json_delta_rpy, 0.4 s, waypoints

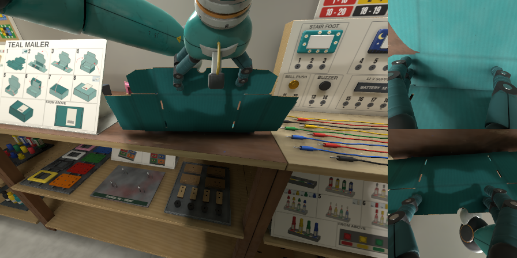R 515 -14 1016, 75 2 -66, -2 100 0, 112, tips 0 -65 146, 12 64 147, -12 65 147. L 634 43 858, 23 3 -97, 4 -100 -2, 126, tips 0 79 143, 12 -78 144, -12 -79 144. Base. Head 3 29. Camera 198 5 1071, 88 4 -48, 5 -100 0

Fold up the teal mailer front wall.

{"right": {"position": {"x": -63.0, "y": -1.2, "z": -41.7}, "rotation": {"roll": 0.1, "pitch": 5.4, "yaw": -0.3}, "thumb": {"thumb_x": 0.0, "thumb_y": 0.1, "thumb_z": 0.0}, "index": {"index_x": 0.0, "index_y": 0.3, "index_z": -0.1}, "middle": {"middle_x": 0.0, "middle_y": -0.7, "middle_z": -0.1}}, "left": {"position": {"x": -1.0, "y": -0.1, "z": -4.5}, "rotation": {"roll": 0.4, "pitch": 0.2, "yaw": 0.0}, "thumb": {"thumb_x": 0.0, "thumb_y": -3.0, "thumb_z": 1.0}, "index": {"index_x": 0.0, "index_y": -0.2, "index_z": -0.4}, "middle": {"middle_x": 0.0, "middle_y": 3.0, "middle_z": 2.0}}, "base": {"forward": 0.0, "left": -0.2, "turn_left": 0.0}}
